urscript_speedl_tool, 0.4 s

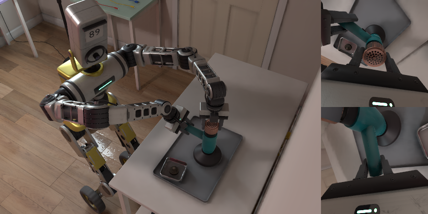R 95 1080 884, 56 82 14, -51 47 -72, 34. L 183 996 823, 0 100 0, 100 0 -9, 57. Base. Camera 2007, -2 73 69, 100 3 0

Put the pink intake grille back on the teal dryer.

speedl(in_tool([0.000, 0.000, 0.000, 0.00, 0.00, 0.00]), a=5) # right
rq_move(198) # right
speedl(in_tool([0.001, -0.002, 0.011, 0.00, 0.00, 0.00]), a=5) # left
rq_move(148) # left
set_base([0.000, 0.000, 0.000])
